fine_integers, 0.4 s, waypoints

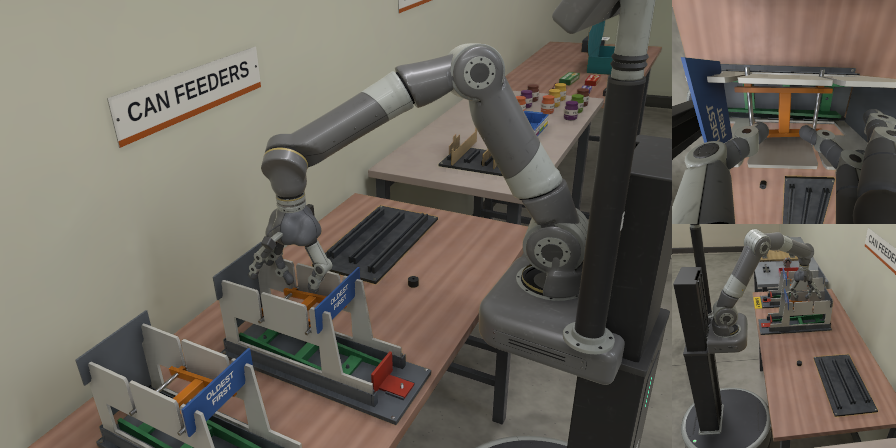R 506 304 1024, 0 -1 -100, 100 4 0, 41, tips 0 -33 175, 30 108 169, 0 31 178, -30 110 168. Base. Camera -256 1161 1748, 54 -70 -46, -81 -58 -7
50552,30391,102422,21761,22648,-111,4090,0,-3291,17507,3034,10828,16944,0,3129,17768,-3034,11020,16815,0,0,0

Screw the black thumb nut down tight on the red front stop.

50075,27603,109422,23908,20521,42,4749,0,-3663,17573,3034,12372,15805,0,3413,17803,-3034,12396,15744,0,0,2
